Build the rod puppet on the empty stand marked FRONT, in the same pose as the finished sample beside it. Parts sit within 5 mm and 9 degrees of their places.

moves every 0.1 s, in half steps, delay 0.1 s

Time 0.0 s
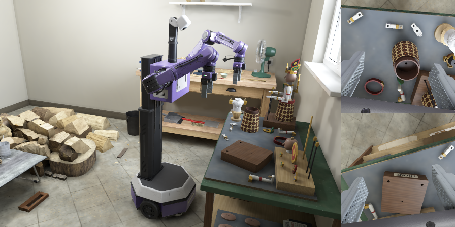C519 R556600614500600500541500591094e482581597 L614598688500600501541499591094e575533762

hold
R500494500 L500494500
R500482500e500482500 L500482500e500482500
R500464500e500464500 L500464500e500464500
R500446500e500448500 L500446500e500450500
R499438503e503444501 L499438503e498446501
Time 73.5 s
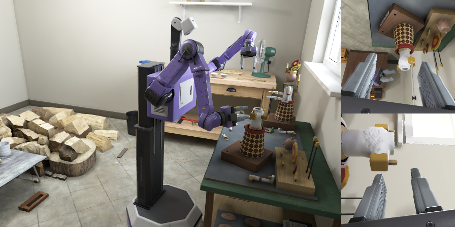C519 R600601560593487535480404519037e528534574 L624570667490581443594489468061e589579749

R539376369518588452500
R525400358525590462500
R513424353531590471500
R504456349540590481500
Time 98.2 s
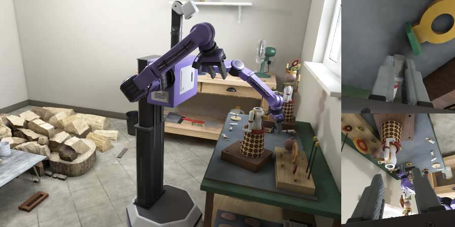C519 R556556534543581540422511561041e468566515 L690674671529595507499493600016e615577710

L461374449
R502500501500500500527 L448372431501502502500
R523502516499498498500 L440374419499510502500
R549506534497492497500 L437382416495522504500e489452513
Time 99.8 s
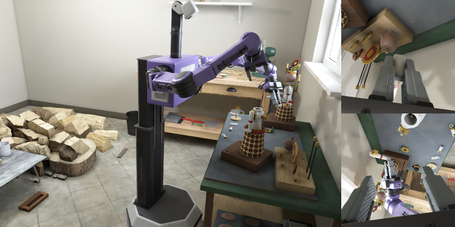C519 R611564574542578546409537520068e522562522 L664617633516581444593506535016e605566733

R597552579 L465440449463566450500
R576556564 L463438450463558450500
R552552544 L464440452469546457500
R533542528 L466448458476534465500
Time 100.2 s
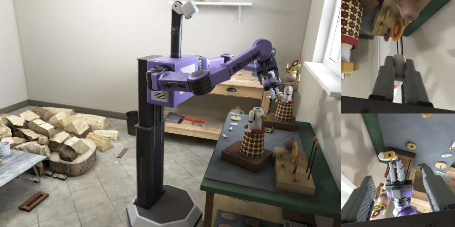C519 R631573590543578546410538520068e537563532 L657606624506561421597478491016e604570735

R514526515 L477464469484520480500
L488484485
L497494497497502497500
hold
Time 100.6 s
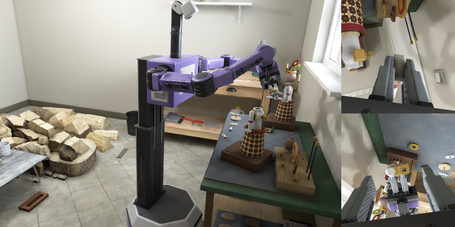C519 R635578594543577546410538520068e540566535 L653599618502550414590462480016e604571735

R500500500
hold
hold
hold
R514516513500500500490
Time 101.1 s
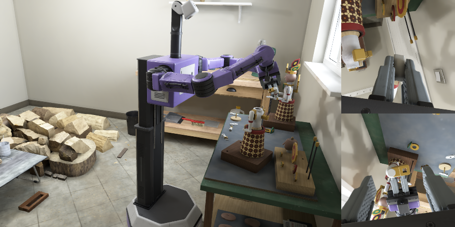C519 R635578594544577546410539520068e540566535 L653599618502550413590462480016e604571735

R526532526
R532544533
R529542529499500498500 L500500500
R520536521
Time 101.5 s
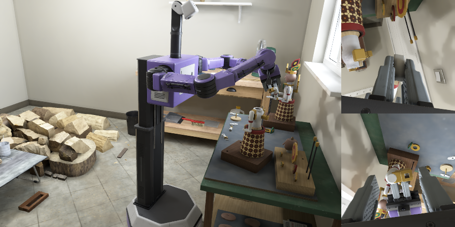C519 R639583598544577546410539520058e543567538 L653599618502550414590462480016e604571735

R512528515
R507516509
hold
hold
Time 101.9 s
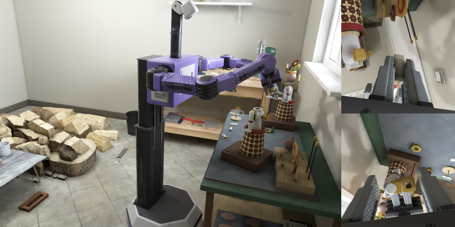C519 R642588600544577546410539520058e545570540 L653599618502550414590462480016e604571735

hold
hold
R500498500500500500460
R500498500500500500460
R500498500500500500460
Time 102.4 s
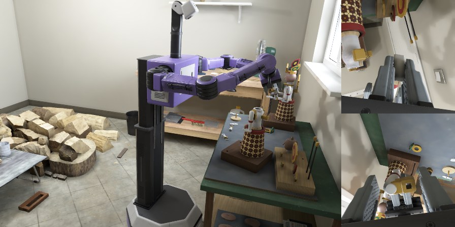C519 R642588600544577546410539520050e545570540 L653599618502550414590462480016e604571735

R500500500500500500490
R500500500500500500490
R500500500500500500490
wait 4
L500500500500500500521
hold
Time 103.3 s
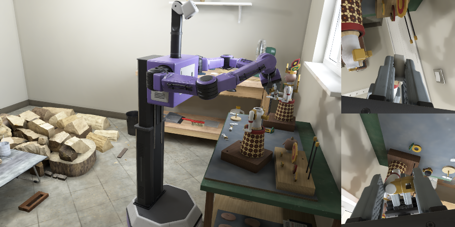C519 R642588601544577546410539520043e545570540 L653599618502550413590462480016e604571735

hold
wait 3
L499488519
L497476540
L495462564502500499500
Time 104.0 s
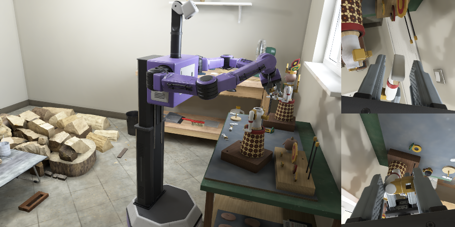C519 R642588601544577546410539520043e545570540 L653598619502550414590462480037e604571736

R498498501 L488454578504502501500
L459452584519504507500
R498500499498500499500 L423452583535508515500
R497502497487492497500 L385458571551508521500
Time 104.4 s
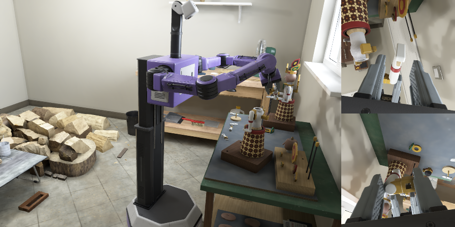C519 R642588601544577546410539520043e545570540 L652592629502552414590462480037e598570743

R494504493472484497500 L365464560558508523500e487484512
R492506492455472496500 L375474545551506519500
R491510490441462498500 L401480533537504513500
R491510490434454500500 L441488520521504509500
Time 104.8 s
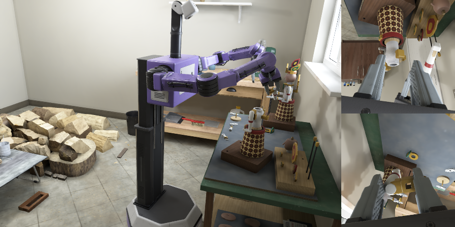C519 R641589600542582538410543507043e546566542 L630584642491575435593483467037e593567747

R491510490429448505500
R490508488430446509500
R490508486431444513500
R488506485436446518500
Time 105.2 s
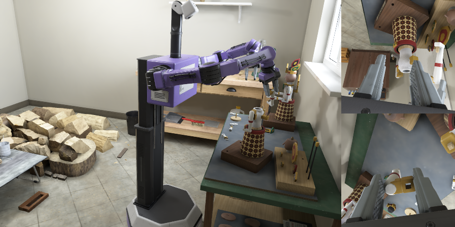C519 R640591598532594513414535463043e549554551 L623583645487580442593489464037e593566747

R484508486441448520500
R479514485455460519500
R472524481471472514500
R467530472484484509500
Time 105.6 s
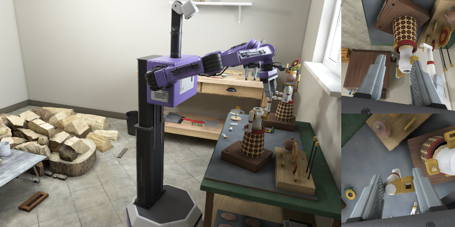C519 R637592596522597487428507431043e552547562 L623583645487580442593489464037e593566747

R464534466
R468532467
R476526473
R485516483
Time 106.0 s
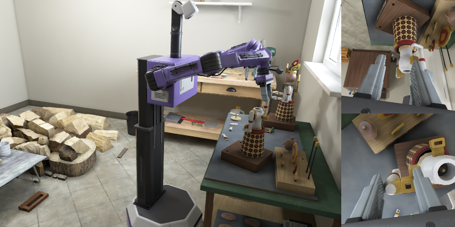C519 R632597591519596482433499426043e549547556 L623583645487580442593489464037e593566747

hold
hold
hold
hold
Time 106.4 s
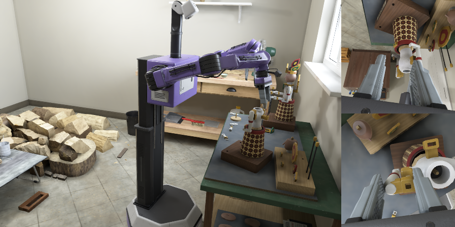C519 R630600588519596482433499426043e548547553 L623583645487580442593489464037e593566747

hold
hold
L498500499
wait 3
R499508498502500499500
R498516499
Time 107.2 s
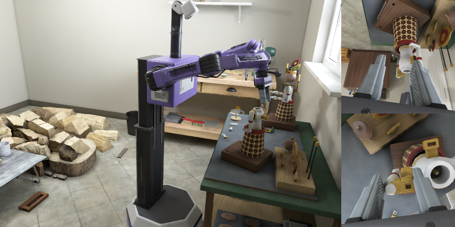C519 R630600588519596482433499426043e548547553 L623583645487580442593489464037e593566747

R498522499
R499520498502502499500
R499514498
hold
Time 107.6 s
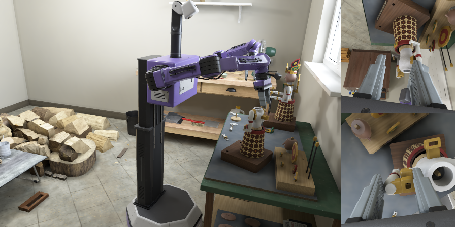C519 R629603588519597483433500426043e548549552 L623583645487580442593489464037e593566747

hold
hold
R500506500
R500510500
R500514500
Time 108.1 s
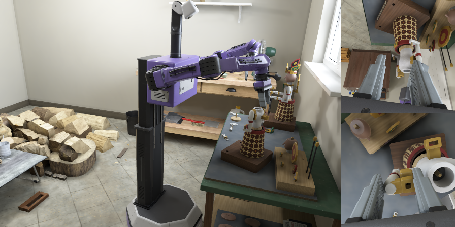C519 R629604588519597483432501426043e548550552 L623583645487580442593489464037e593566747

R500514500
hold
R500504500500500500510
R500500500500500500507
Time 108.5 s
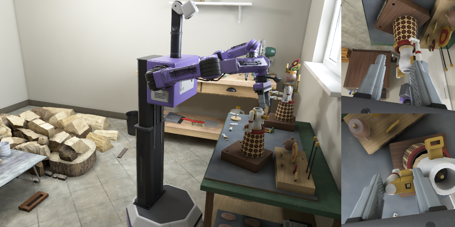C519 R629607588519597483432501426043e548551551 L623583645487580442593489464037e593566747

hold
hold
hold
hold
R495480504 L491524496504498501496
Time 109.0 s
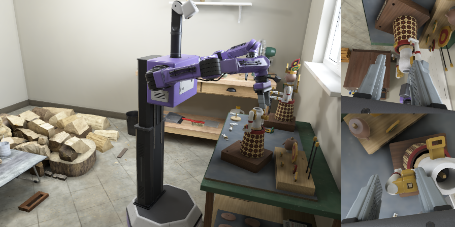C519 R629607588519597483432501426050e549551552 L623583645487580442593489464037e593566747

R489458507 L479552493511494503500
R482432509501502498500 L466590489522488506500
R472418504503506497500 L455616487534480509500
R448416483509516495500e457468456 L449634487545472513500
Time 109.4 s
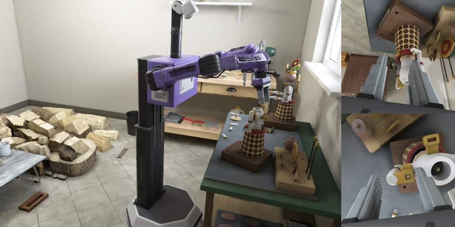C519 R628601589520597483432501426050e547548552 L620591644487584447594493466033e594566747

R424422457517526493500 L447642488556466514500
R404434431528542488500 L447644488563460512500
R392444416536554486500 L447646490568456506500e572496406
R386454411542564488500 L448644493567454502500
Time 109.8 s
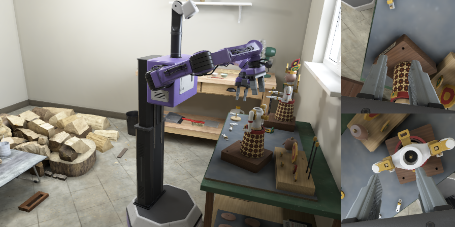C519 R615586582523597490421513440050e537543540 L610618642488596477599509489033e601566739

R386462411547570489500 L449644497564454499500
R389468412550574494500 L453642503559458494500
R391470412553574496500 L458640505550464492500e543526376
R391472412554574502500 L465628510537474492500e528540405
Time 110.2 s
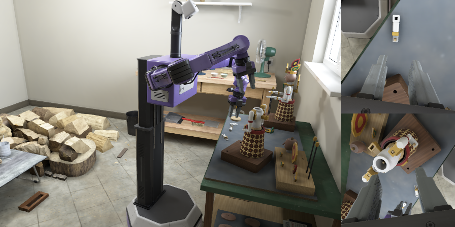C519 R595579567529595507406530483050e515549521 L601643641491599512598507518033e613566718

R390472410555572504500 L475610513523484494500
R388472409556568507500 L483584515512492497500
R385472407552564508500 L492560515
R388474409546554510500 L496536509
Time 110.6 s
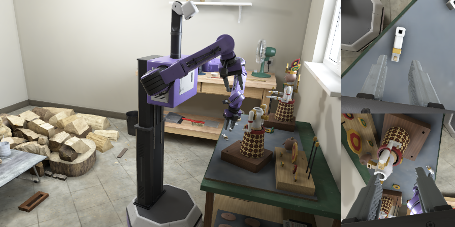C519 R576574551535590524409526533050e489559513 L597662643492596525596500528033e616573705

R393476411538544510500
R411480425527530509500
R432486442519518507500
R459492466
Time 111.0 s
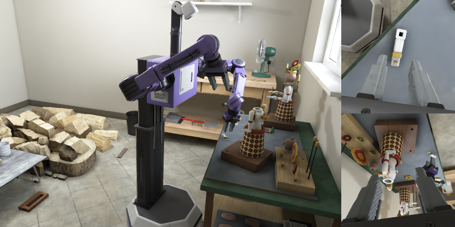C519 R559570537538586534420512559050e468566515 L597665644493597525596500529033e616575704

hold
hold
hold
L496526507
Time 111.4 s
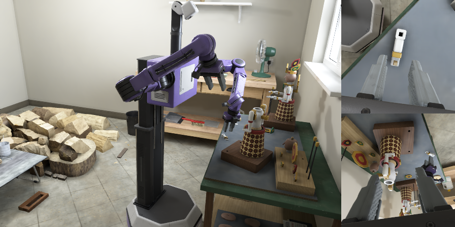C519 R555569534538585536421510561050e464567516 L597665644492597525596500529033e616575704

L492550515500502500500e497534505
L491566519
L495562518
L497550513
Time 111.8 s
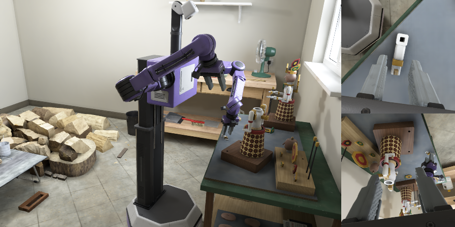C519 R555569533538586536421510560050e464567516 L596673646493596525596500528033e616579705

L497538511
hold
L499510502
L502502499499500498500
